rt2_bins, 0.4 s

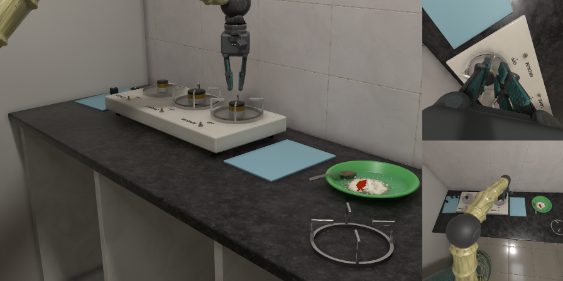R 811 -530 192, 0 1 -100, -60 80 1, 18. Base. Camera -443 -1576 597, 69 64 -34, 67 -74 -2

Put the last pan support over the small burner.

0 127 128 128 128 128 128 214 141 128 114
